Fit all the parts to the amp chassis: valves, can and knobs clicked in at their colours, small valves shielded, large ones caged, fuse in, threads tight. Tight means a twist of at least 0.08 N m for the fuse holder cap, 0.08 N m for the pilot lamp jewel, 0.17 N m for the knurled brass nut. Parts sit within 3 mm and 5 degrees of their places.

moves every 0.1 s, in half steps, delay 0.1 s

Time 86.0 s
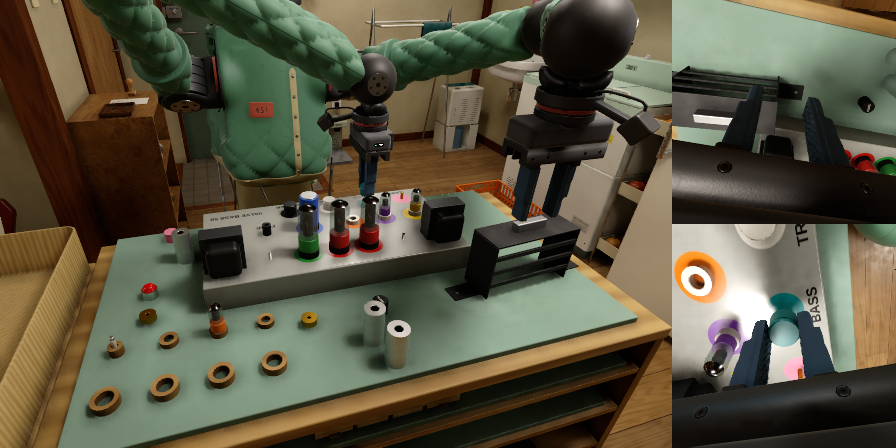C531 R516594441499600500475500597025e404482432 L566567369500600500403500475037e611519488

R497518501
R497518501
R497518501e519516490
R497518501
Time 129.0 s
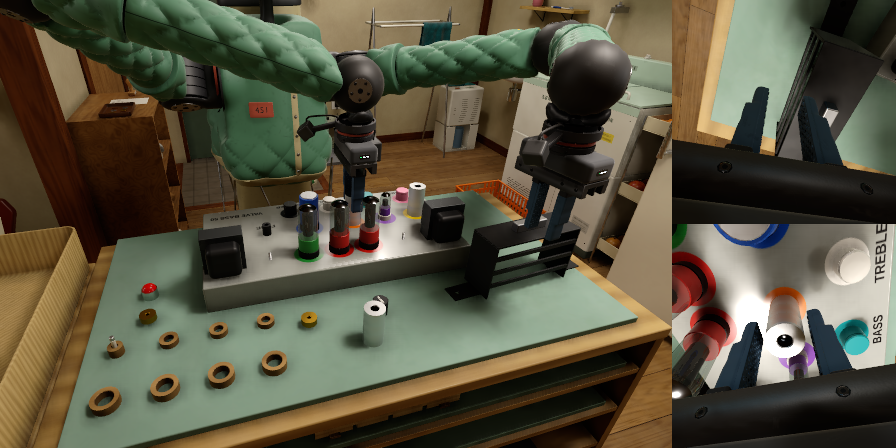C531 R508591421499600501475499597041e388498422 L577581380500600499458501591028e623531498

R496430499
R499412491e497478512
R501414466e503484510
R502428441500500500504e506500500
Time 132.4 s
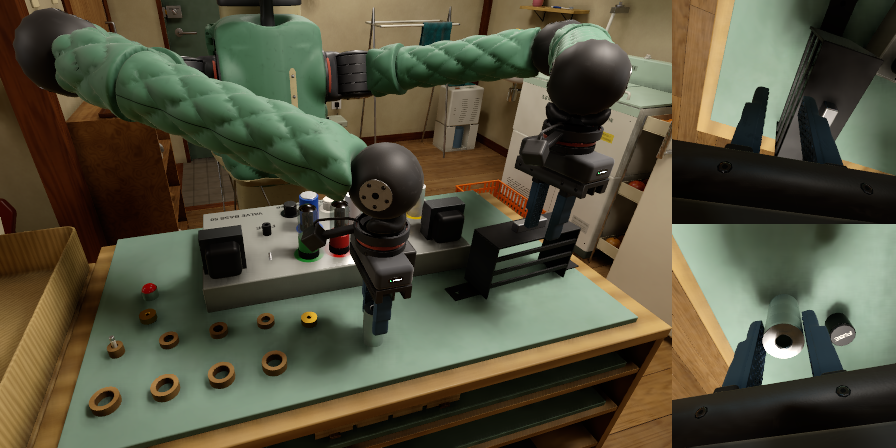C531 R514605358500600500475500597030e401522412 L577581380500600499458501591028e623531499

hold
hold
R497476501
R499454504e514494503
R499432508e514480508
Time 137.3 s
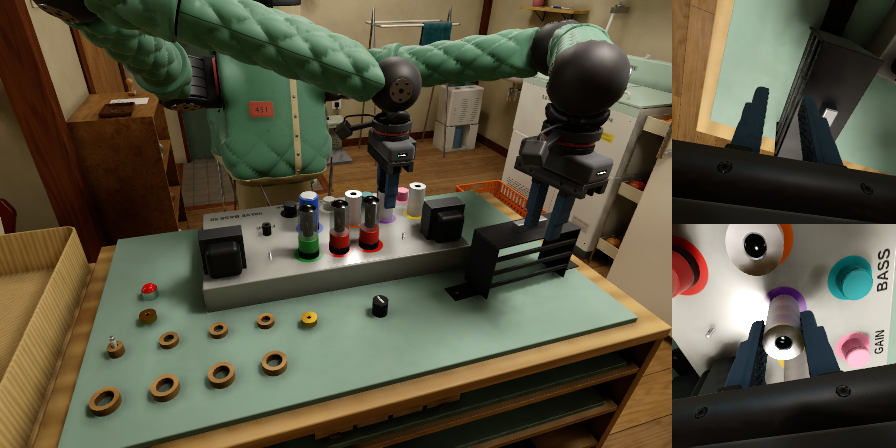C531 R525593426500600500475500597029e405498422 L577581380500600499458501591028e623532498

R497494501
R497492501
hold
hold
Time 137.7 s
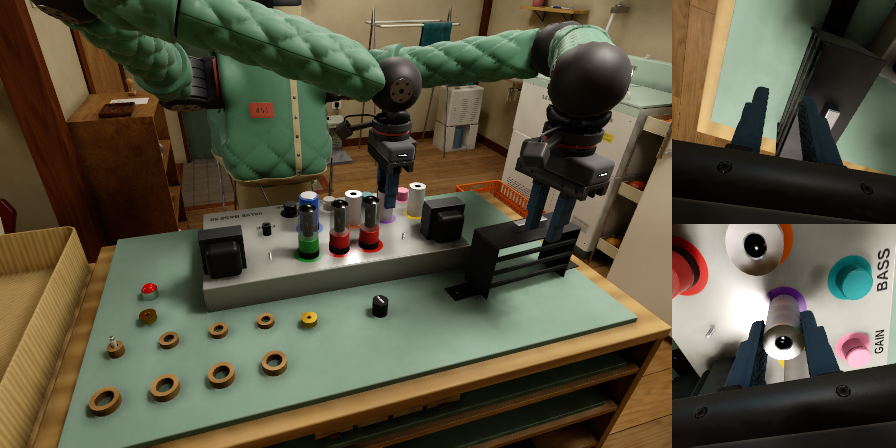C531 R525593426500600500475500597029e404498422 L577581380500600499458501591028e623532498

hold
R497492501500500500512 L500490517500502500500
R497494501 L504482534501504498500
L508476555501508498500
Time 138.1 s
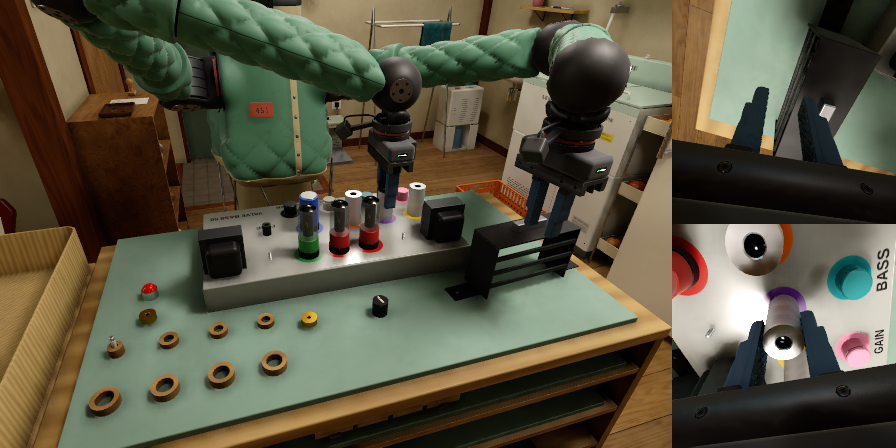C531 R525593426500600500475500597042e404498422 L577580382500600499459501591028e624531499

R497494501 L511476565500510500500
R497480501e506500500 L509488553502508501500
R494460498 L506506535
R484434491 L500518517
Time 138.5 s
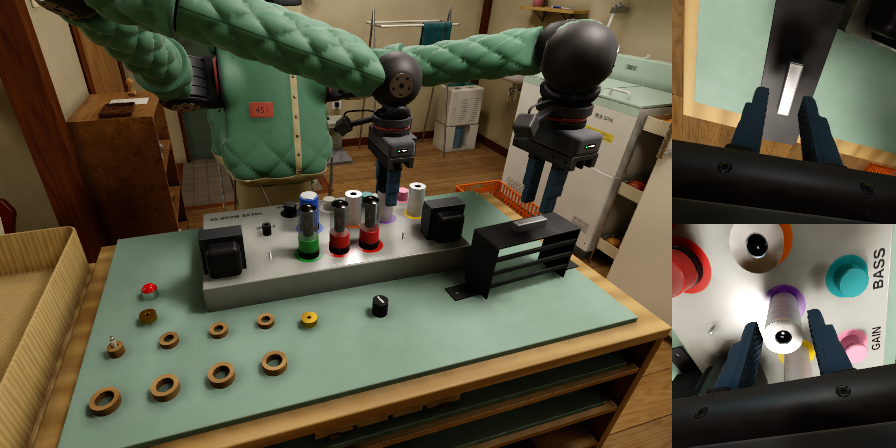C531 R524589426499600500475500597041e404497422 L579577393500600500465500594028e629532509

R474418483500500500479 L498518506500500500500e499510493
R455416471500502500500 L496508500
R438430460e444490505
R424454448500504500500e435500502
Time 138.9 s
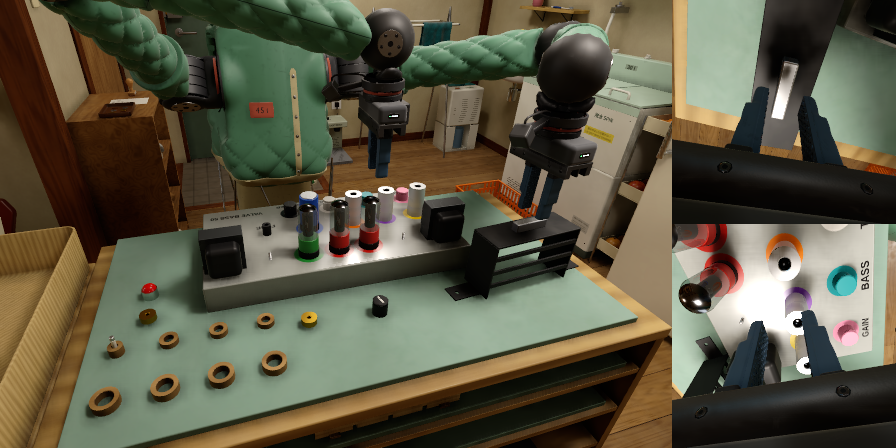C531 R517573420500600500476500597021e395492425 L580581395500600500465500594028e630533510

R417476443500508500500e434512497
R412494439500510500500e431522496 L499500502
R412504439500510500500e435524495 L499498502
R412508439500512500500
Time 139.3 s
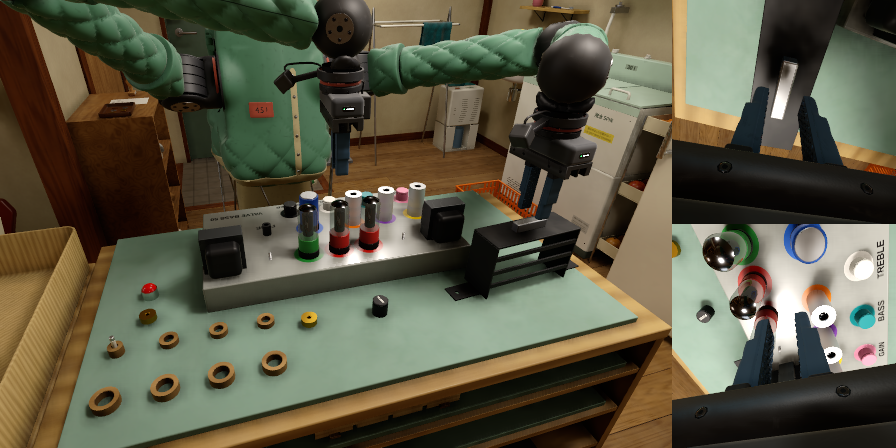C531 R500569407500600500481500598020e378491427 L580581395500600500465500594028e631533511

R416506440500514500500
R412508439499514502500
R414508442497514501500e447522503
R414508440498514499500e448522505
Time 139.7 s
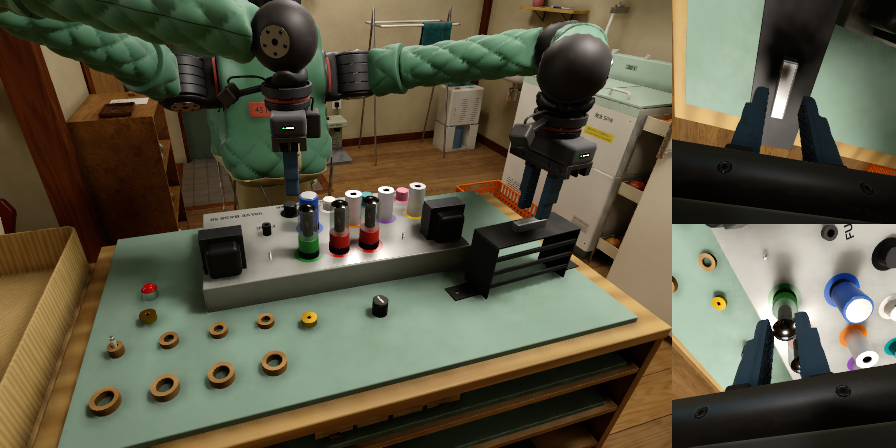C531 R483571395500600500490500599020e362496427 L580581395500600500465500594028e631533511

R414508440500514500500e451526504
R411508438500516500500e454530503
R411510438500516500500e456530502
R414514440500514500500e461530501
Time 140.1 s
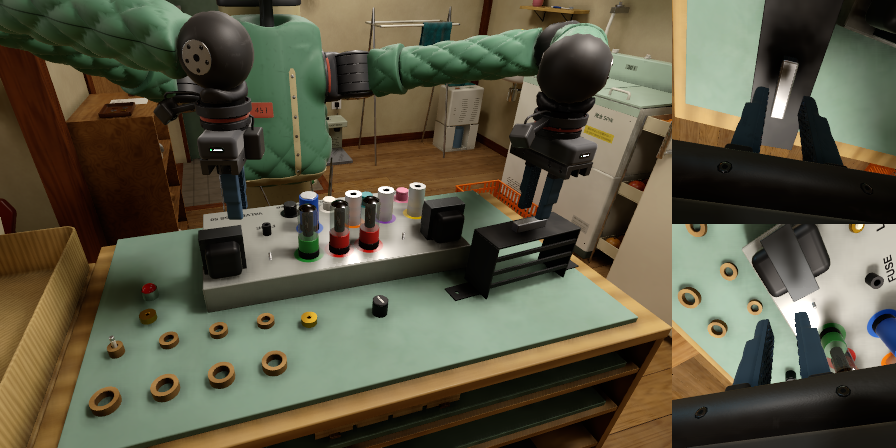C531 R462574380500600500503500600020e348500430 L580581395500600500465500594028e631533511

R415518442500512500500e466530499
R417522443497510501500e468532500
R415526442497510501500e470534499
R417534443500508500500e474538496
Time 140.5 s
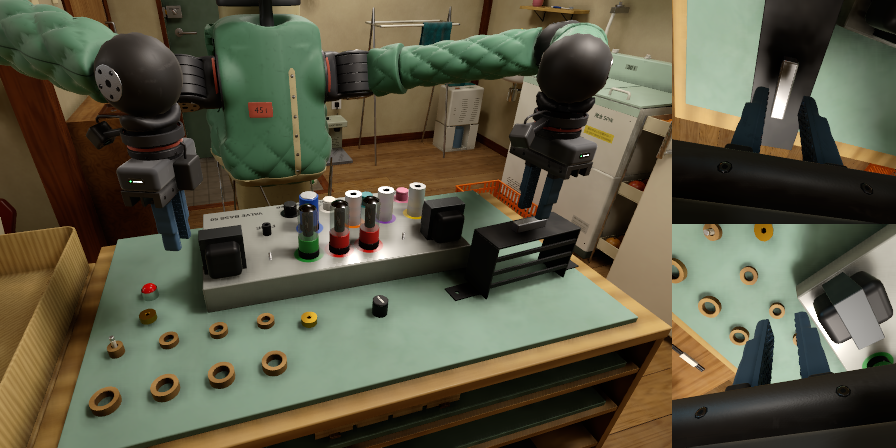C531 R444579367500600499512501599020e337505433 L580581395500600500465500594028e631533511

R421540445500506500500e480540492
R428552449500504500500e485542490
R439560458e490542487
R459560473497502501500e500536485
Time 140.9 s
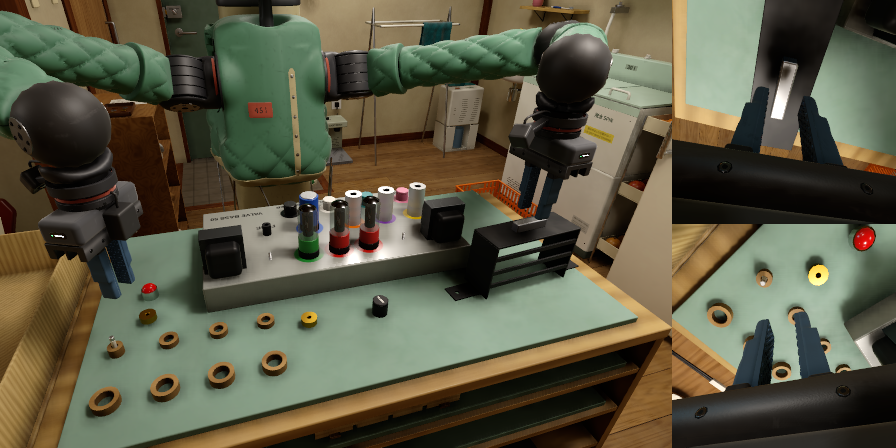C531 R428590355500600500516500599020e330513433 L580581395500600500465500594028e631533511

R477556487e507532481
R491544496e512526481
R496528499e515516484
R499514502e514514486
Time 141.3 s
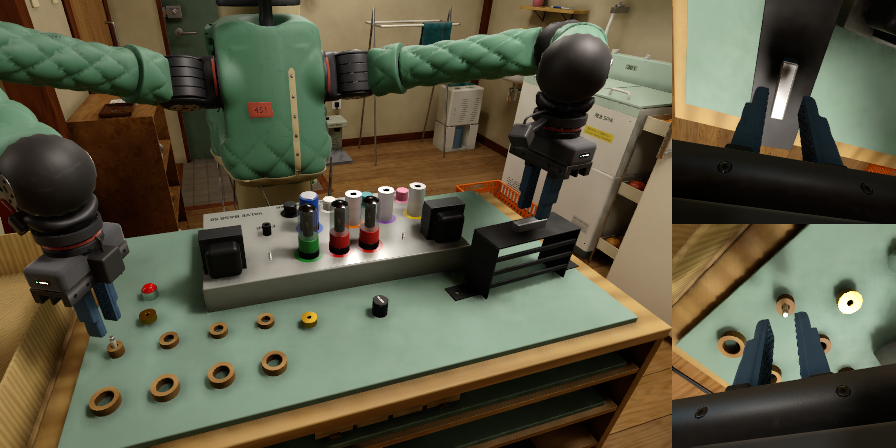C531 R423601351500600499517501599020e328518432 L580581395500600500465500594028e631533511

Re513510488
hold
hold
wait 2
R501496503 L501498503
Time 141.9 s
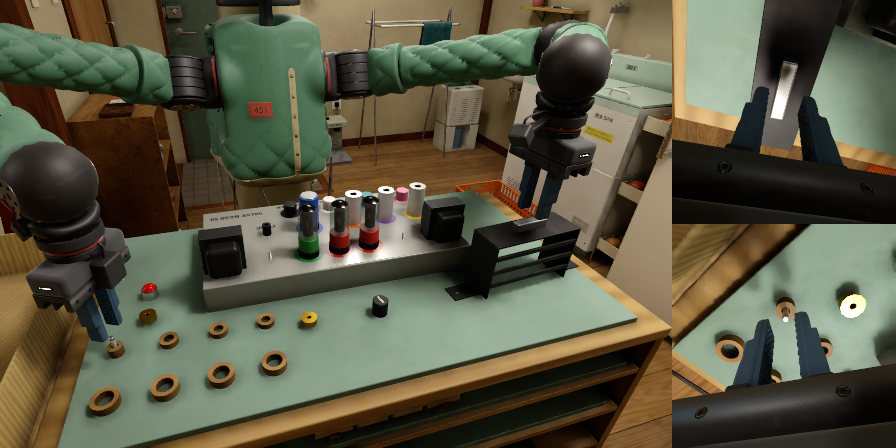C531 R423602351500600499517501599020e328519432 L580581395500600500465500594028e631533511

hold
R501496503
hold
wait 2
L499508502
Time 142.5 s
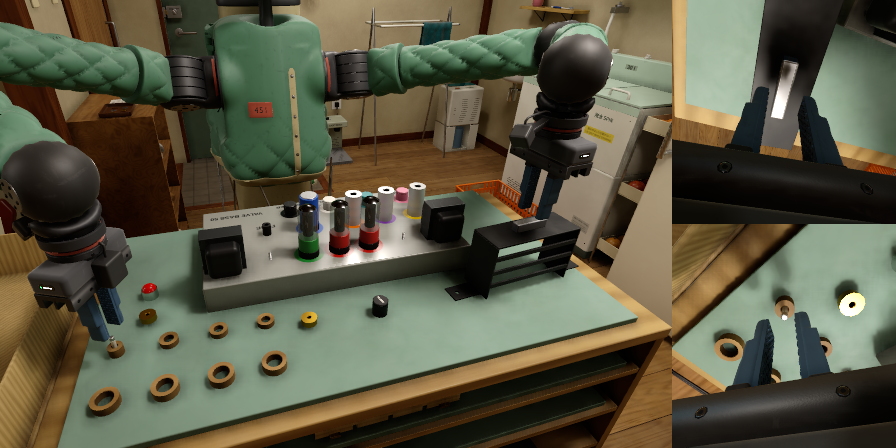C531 R423602351500600499517501599020e328519432 L580581395500600500465500594028e631533511

L498520499
L498524499
L499524502
hold
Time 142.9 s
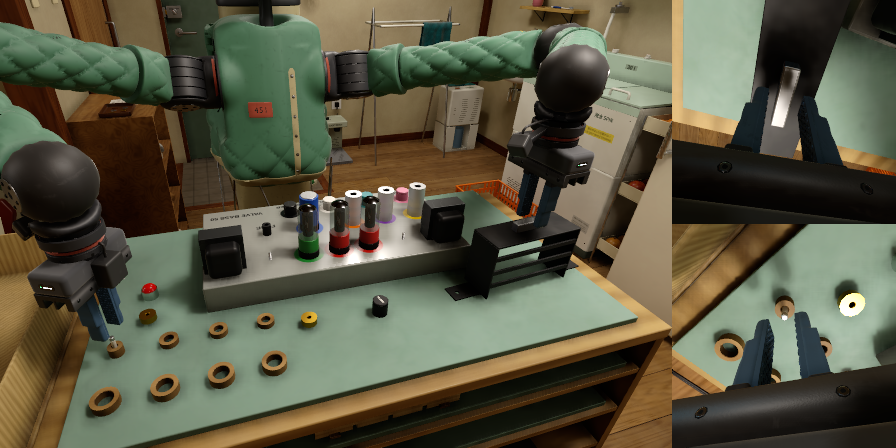C531 R423602351500600499517501599020e328519432 L580585394500600500465500594028e631535511

L499502502
hold
R499498502 L499496502500500500472
L499496502
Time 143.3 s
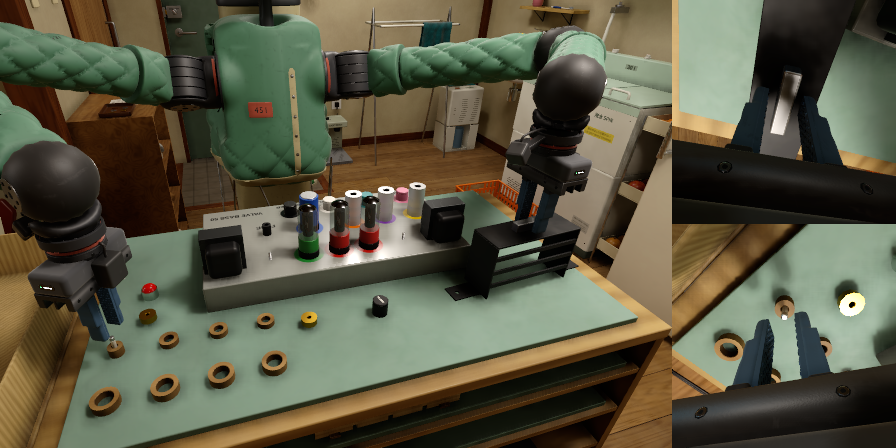C531 R423602351500600499517501599020e328519432 L580587394500600500465500594028e631536511

hold
hold
hold
hold
L497478501
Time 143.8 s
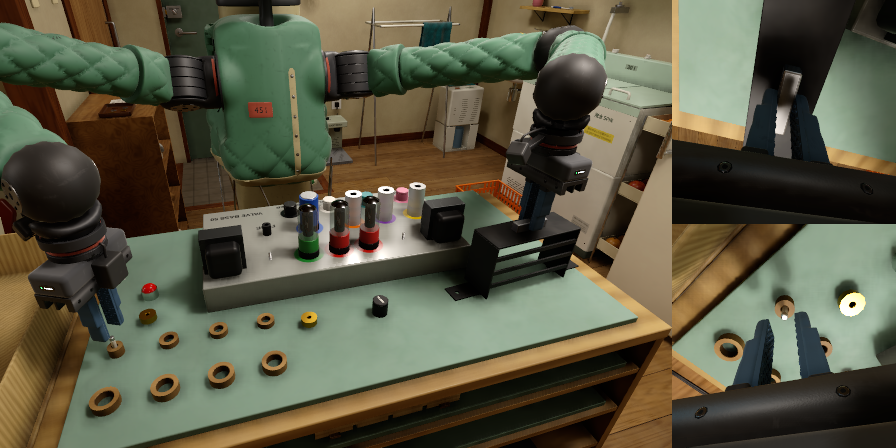C531 R423602351500600499517501599020e328519432 L580587394500600500465500594014e631536511

L495456502
L490428503e486474486
L481410503e481466482
L466402504e476462475
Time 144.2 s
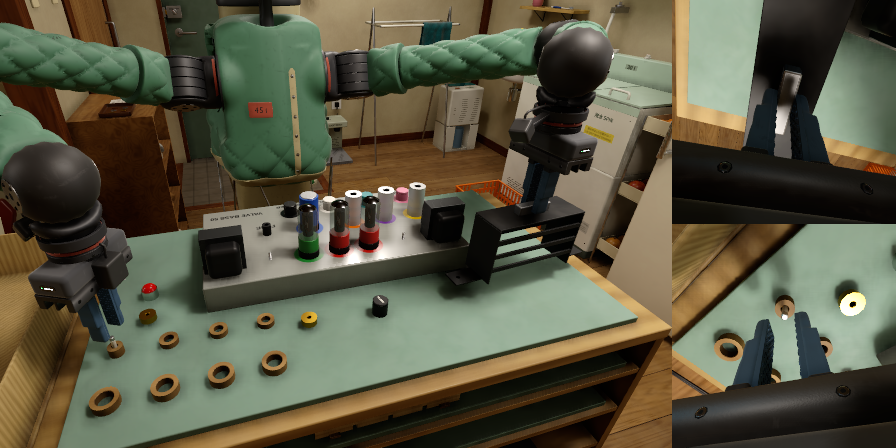C531 R424602351500600499517501599020e328519432 L579576394500600500465500594014e631532511

L453406505e473462472
L439412506500502500500e468464466
L424424506e466468461
L415440507500502500500e463470457
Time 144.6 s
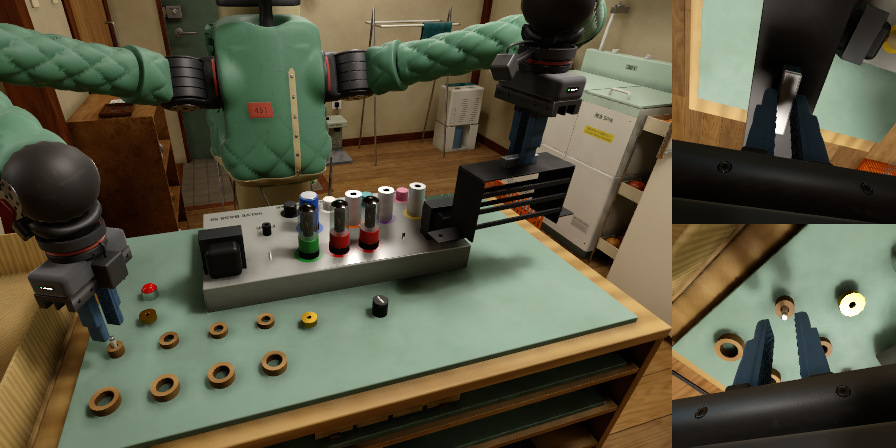C531 R423602351500600499517501599020e328519432 L567557395500600500466500594014e626523507

L409452507498504499500e460472454
L405460507500506500500e458476453
L400464507500506500500e456478450
L397468508500504500500e454478449
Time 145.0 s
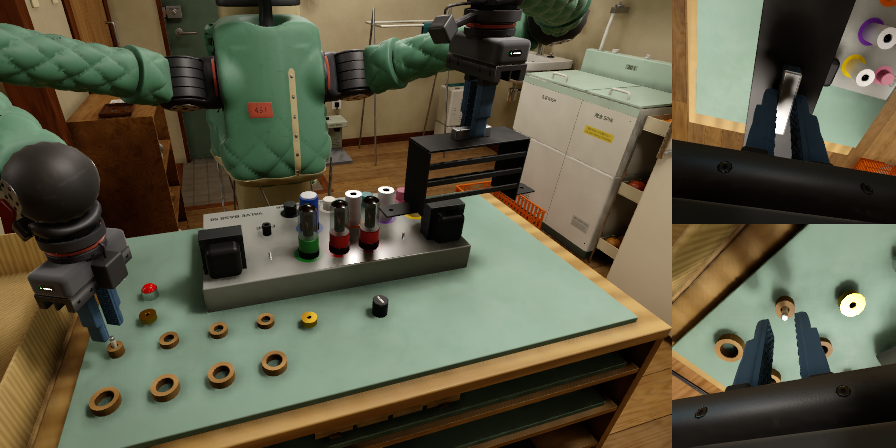C531 R423602351500600499517501599020e328519432 L547548396500600500469500595014e619516500

L401470510500504500500e453480451
L399472509500506500500e447480449
L400476507e446482448
L400482507499504502500e446484448
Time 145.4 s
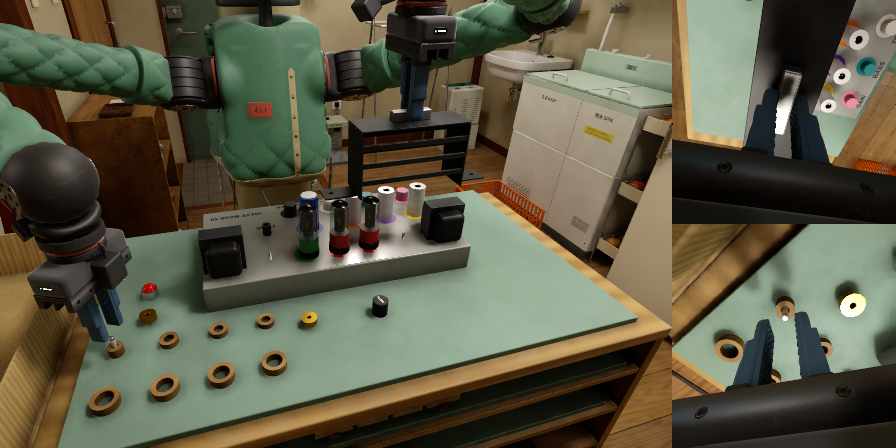C531 R423603351500600499517501599020e328519432 L525542397501600500472500596014e609510491

L404490509e447488451
L417506508500502500500e451498455
L439526506e464510460
L468552504e486526471
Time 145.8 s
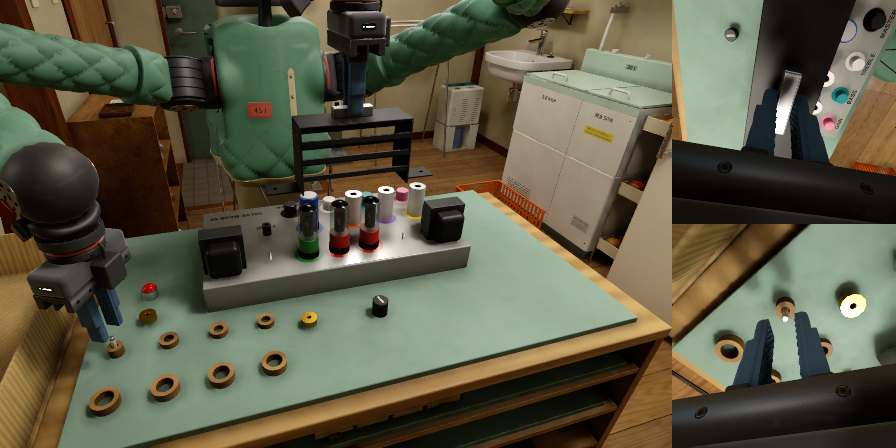C531 R423603351500600499517501599020e328519432 L505543398501600500474500596014e599505483

L492572503e502538479
L502580505e507546481
L503570503e505542483
L499552502e502534484
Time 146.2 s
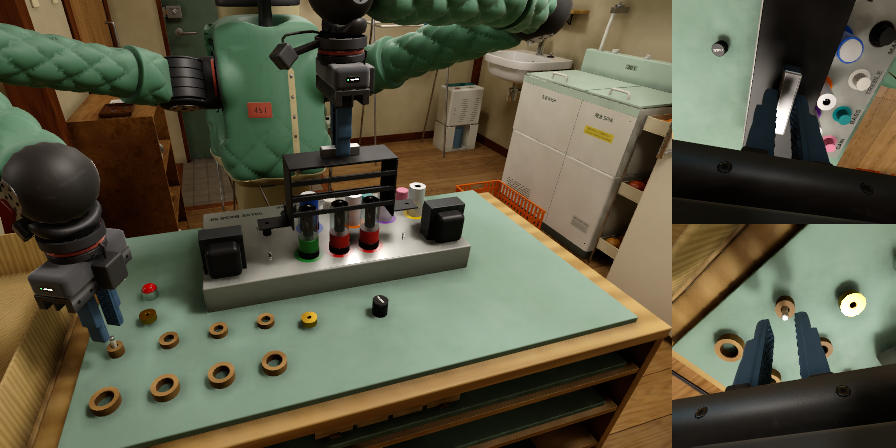C531 R423603351500600499517501599020e328519432 L502559399501600500474500596014e599511480

L499532504e499524487
L500520504e498518488
L501516503e498518488
L501506503e496514490
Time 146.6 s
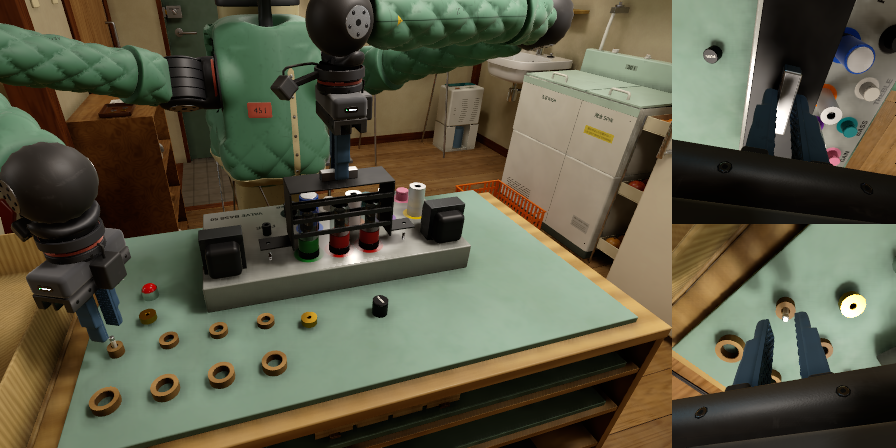C531 R423602351500600499517501599020e328519432 L502567399501600500474500597014e600515478

L503500503e495510491
Le495508491
L501494503
hold
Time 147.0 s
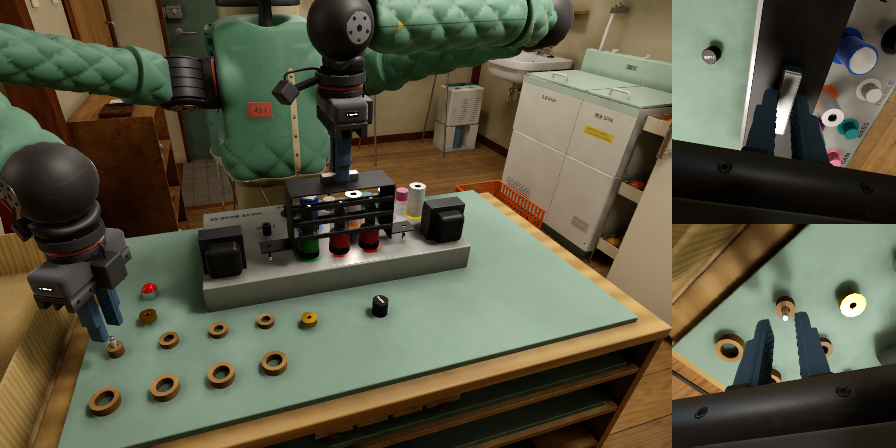C531 R423602351500600499517501599020e328519432 L502568399501600500474500596014e600516478

hold
hold
L503496503
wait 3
L501498503
L501502503499500502500
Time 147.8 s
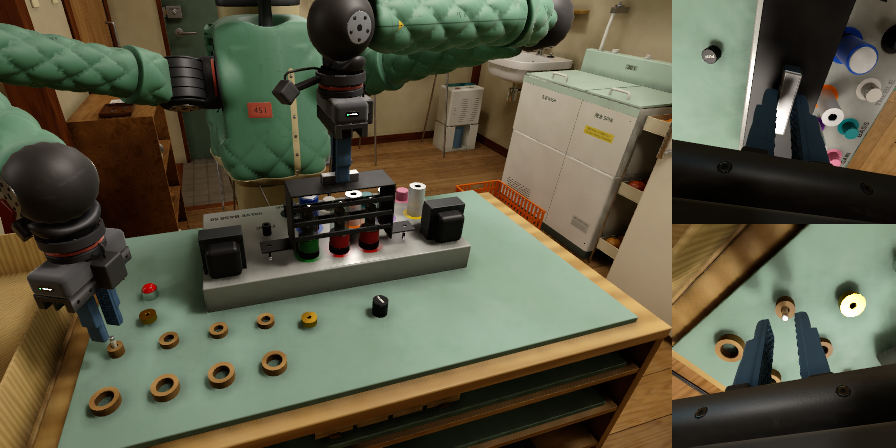C531 R423603351500600499517501599020e328519432 L502568399501600500474500596014e600516478

L501504503
L501506503
L501506503
L501508503
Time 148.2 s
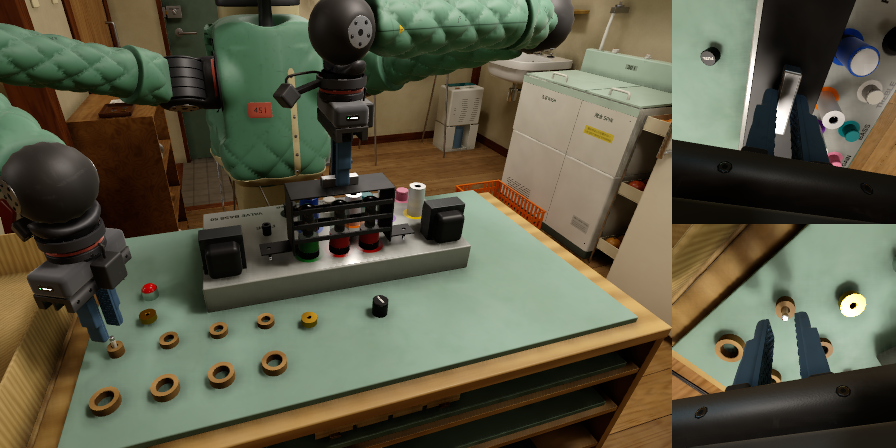C531 R423603351500600499517501599020e328519432 L502569399500600500474500596014e601517478

L501508503
L501506503
L501506503
L500506504
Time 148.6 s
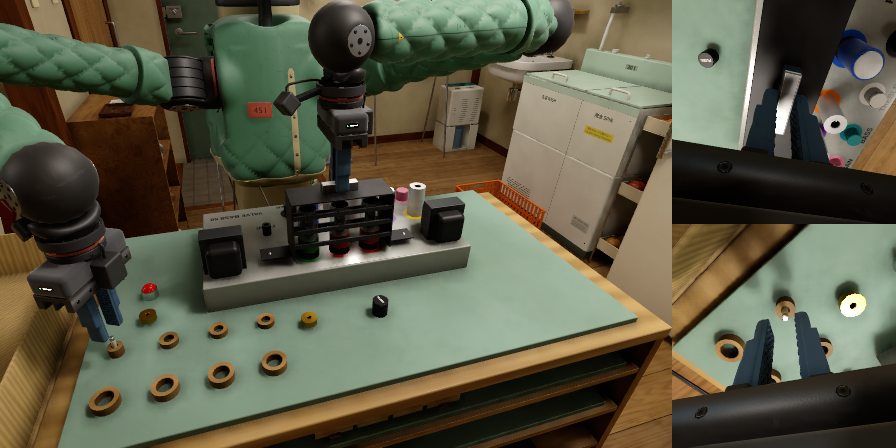C531 R423603351500600499517501599020e328519432 L502572399500600500474500596014e601518478

L500506504
L501506503
L502504501
hold
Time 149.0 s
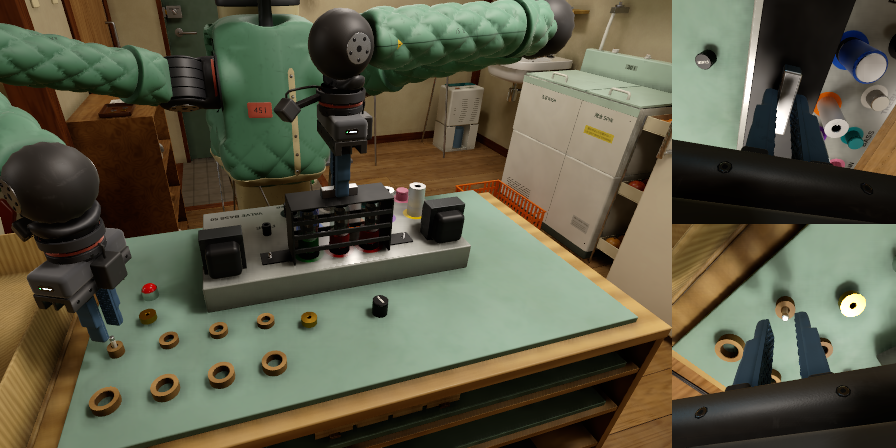C531 R423603351500600499517501599020e328519432 L502574399500600500474500596014e601520478

hold
R501514503502500501500 L503500503500500500511
R503528503 L503498503
R503524503
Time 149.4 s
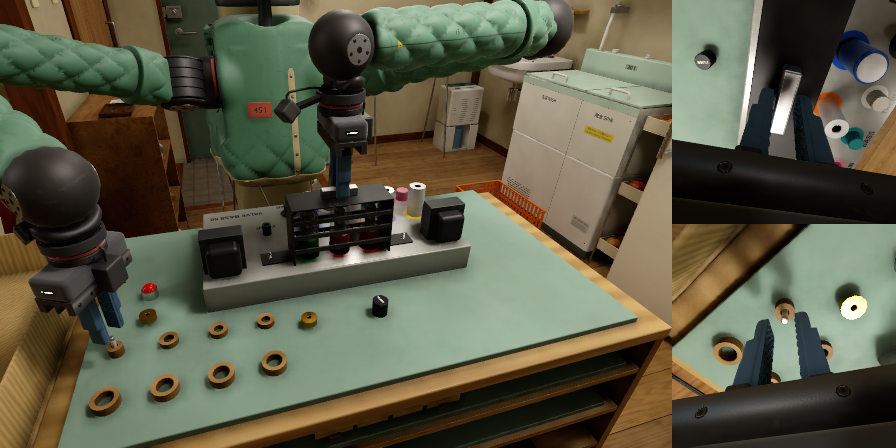C531 R423605351500600500517500599020e328520431 L502574399500600500474500596025e601520478

R501508503500500500480 L501490503
L501476503e491494494
L503460499e489486496
L510450485500496500500e487486495
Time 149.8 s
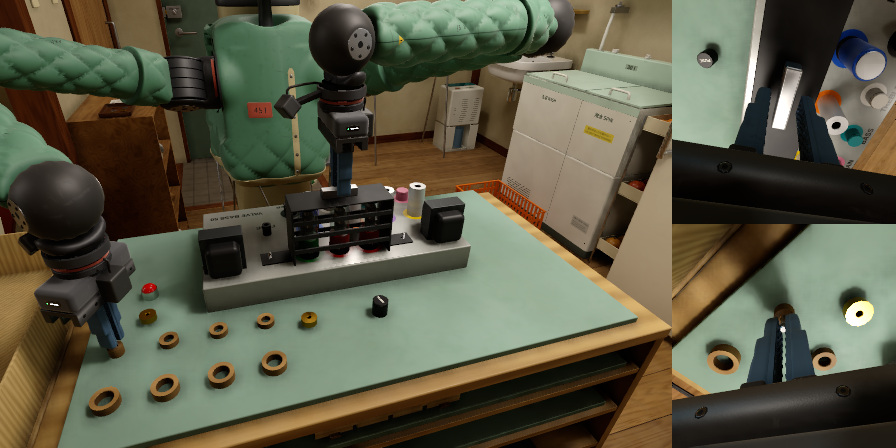C531 R423608351500600500517500599005e328521431 L502571398500600500474500596025e601519478

L522454468500486500514
L534478449500464500500
R501496503 L543508435499444502500
R501488503 L545538432499438502500e484518476
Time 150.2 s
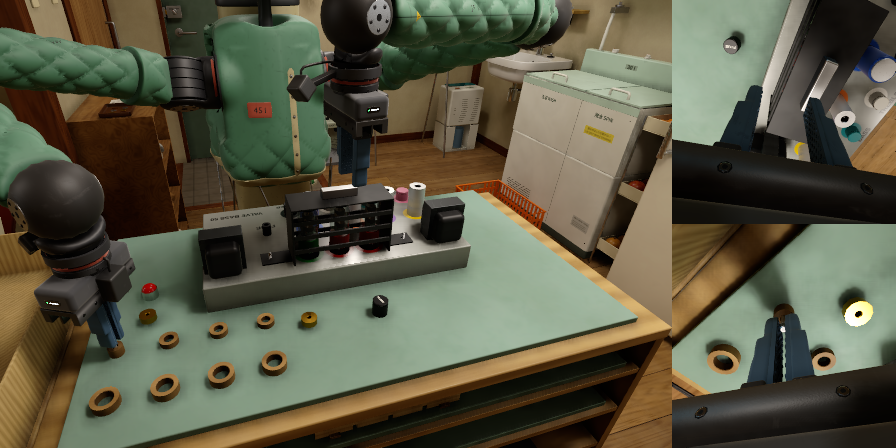C531 R423608351500600500517500599005e328521430 L508565389500600500456500590039e599515478

R501478503 L543556435498440499500
R501466503 L534574449498454499500
R502458505 L526586463498472499500e490550470
R508440512 L519592475500488500500e492550473
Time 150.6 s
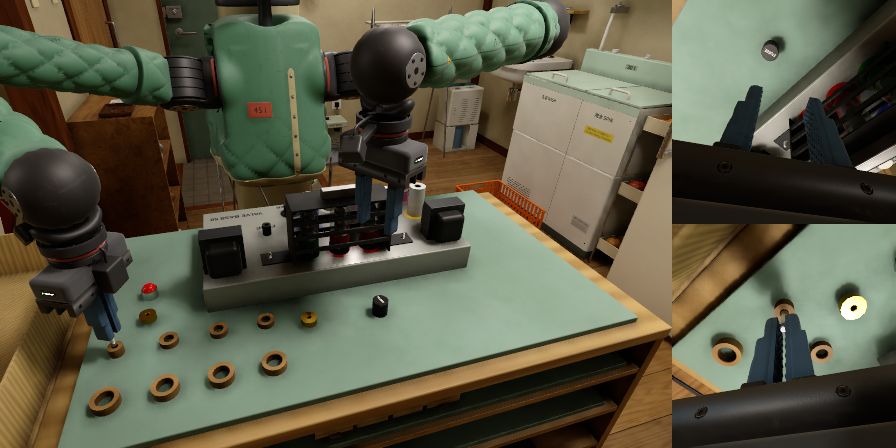C531 R423603351500600500517500599005e328520431 L516579376500600500425499566039e598520474

R515422521 L512592486500496500500e493552475
R526418536e516468504 L507578494e494548478
R538422550e520466504 L503558499e495540481
R548428562e521468502 L502542501e493532484
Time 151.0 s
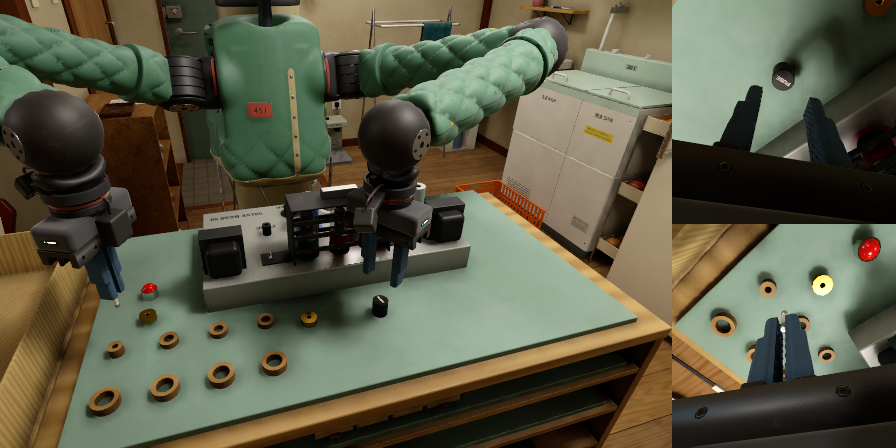C531 R426590356500600500517500599005e328514434 L518596373500600500422499563039e598528471

R553444571e522474498 L501530503e493526486
R558454575e527472498 L499514502
R559464578
R562470581 L501498503
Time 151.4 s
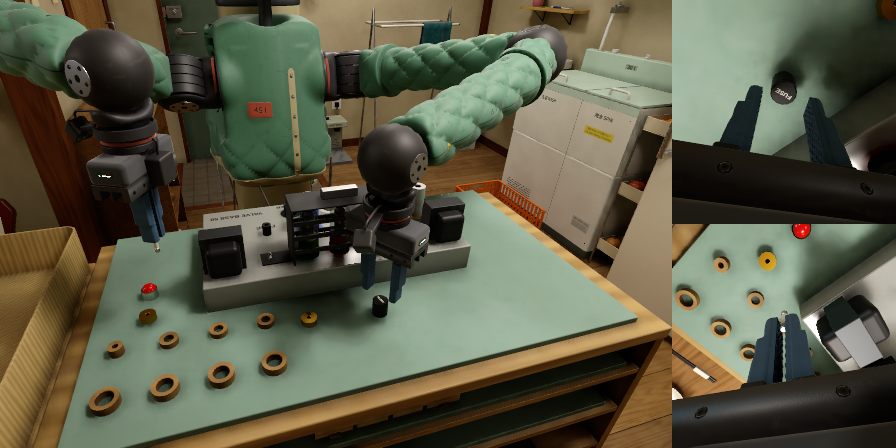C531 R439576372500600500517500599005e330506436 L518604373500600500423500563039e598532470

R564474582
R563480584e539478490
R562488581e540476490
R565496584e546480486
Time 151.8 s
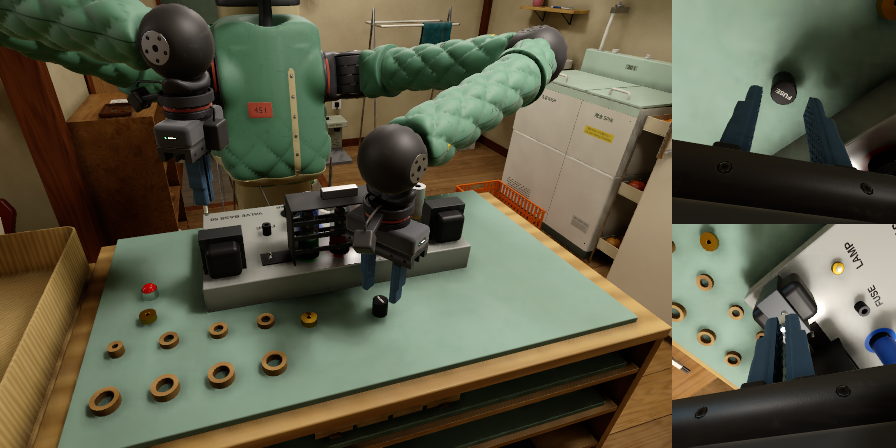C531 R453572390500600500517500599005e336499437 L518604373500600500423500563039e598532470

R563506584e548486483
R558526575e548496478
R548544562e547506474
R530550542e536514474
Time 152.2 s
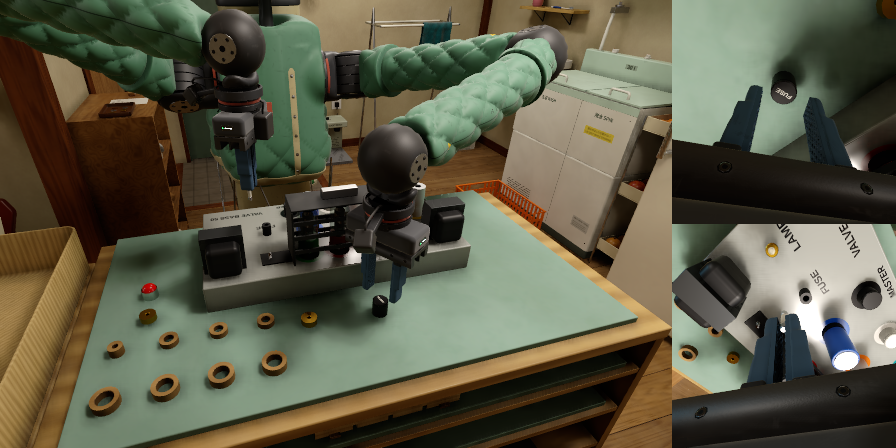C531 R464575405499600500517500599005e344495435 L518604373500600500423500563039e598532470

R514548523e524520477
R504542510e517524479
R502528505e511520483
R501512503e510514487
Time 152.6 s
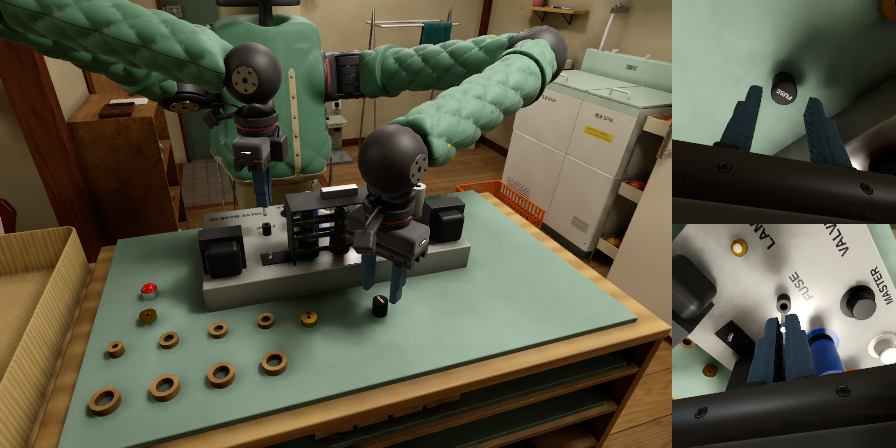C531 R469586411500600500517500599005e349497432 L518604373500600500423500563039e598532470

Re508510490
hold
hold
R500498500498500499500
R500504500
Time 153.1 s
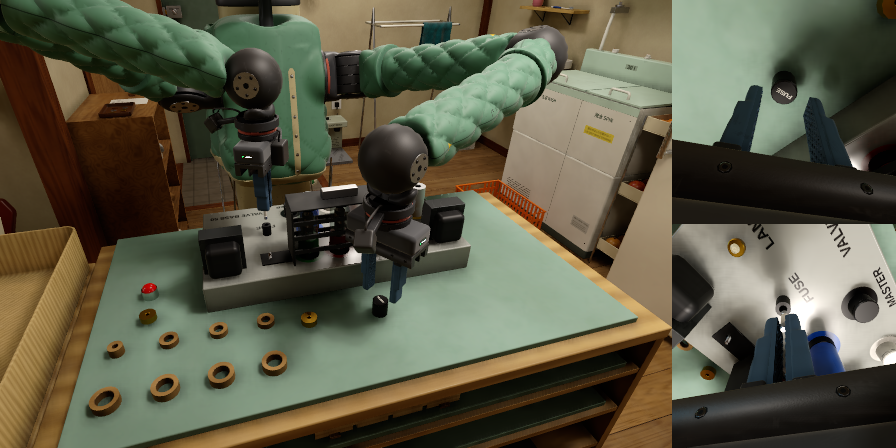C531 R469588411500600500517500599005e349497431 L518604373500600500423500563039e598532470

R499506502498500499500
R501508503
R501508503
R499508502
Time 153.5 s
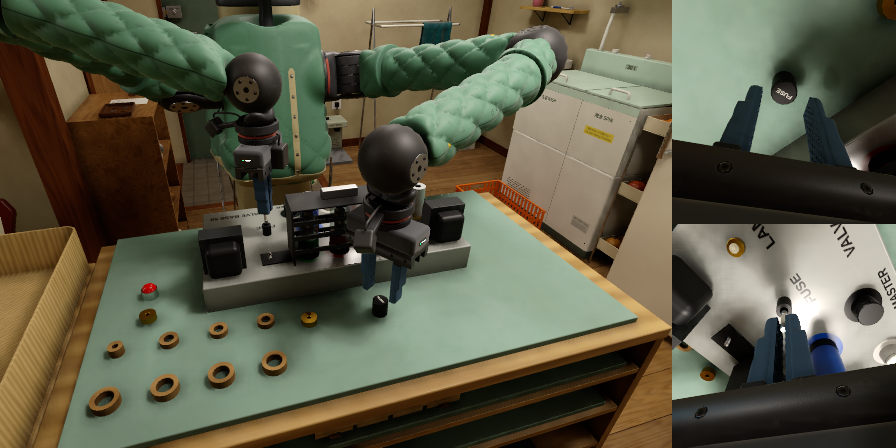C531 R469590411500600499517501599005e349498431 L518604373500600500423500563039e598532470

R499506502
R499506502
R501506503
R501508503
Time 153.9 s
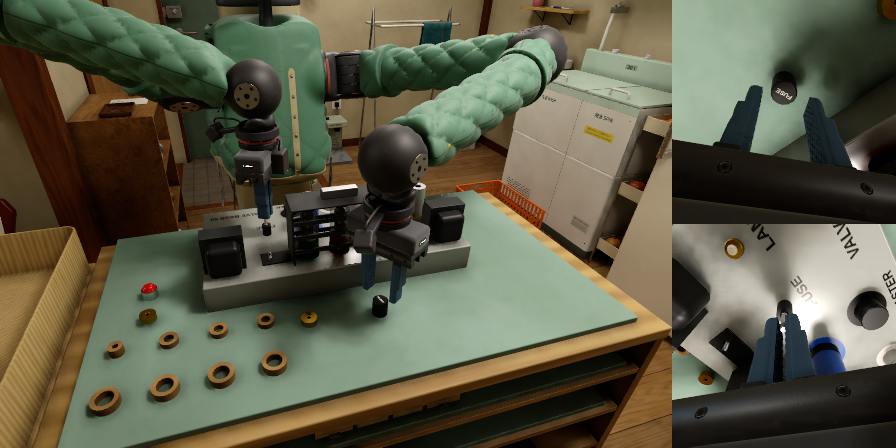C531 R469592411500600499517501599005e349499430 L518604373500600500423500563039e598532470

R501508503
R499506502
R499506502
R499508502
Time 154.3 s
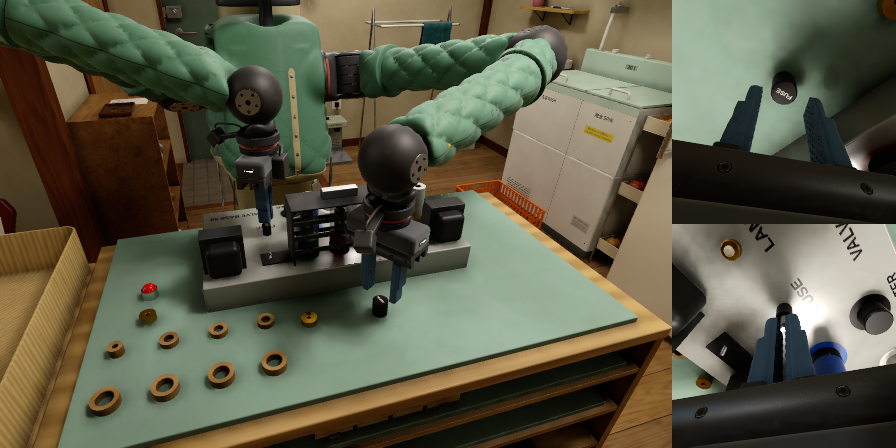C531 R469594411500600499517501599005e350500430 L518604373500600500423500563039e598532470

R501506503
hold
hold
R501496503500500500511 L499508502498498499500
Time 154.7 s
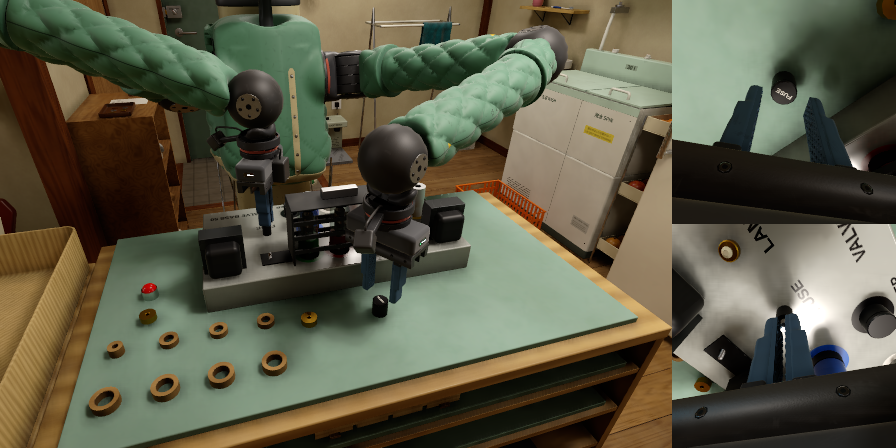C531 R469595411500600499517501599005e350500429 L518604373500600500423500563039e598532470

L500520500
R499496502 L500524500
R499492502 L499520502
R497476501 L499512502
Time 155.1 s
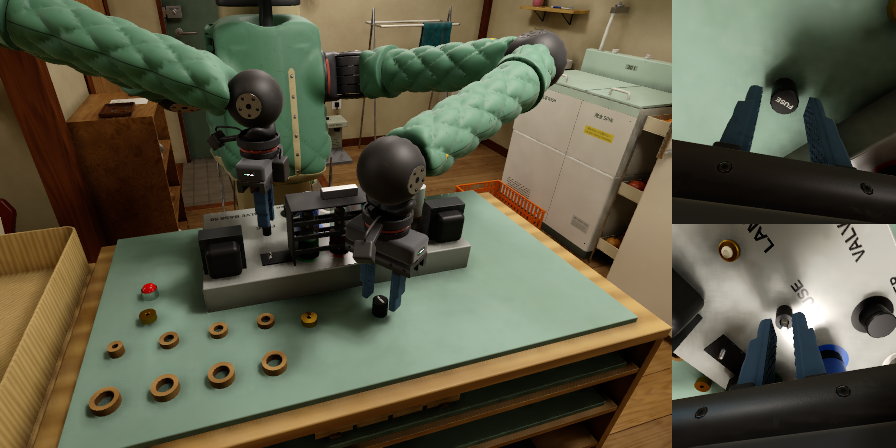C531 R469595411500600499517501599016e350500429 L518608372500600500422500563039e598534470

R492456499500498500500e497490507 L499504502500500500471
R477438488500492500500e479490515
R458428475500482500522e460500518
R443442464500464500500e450520512
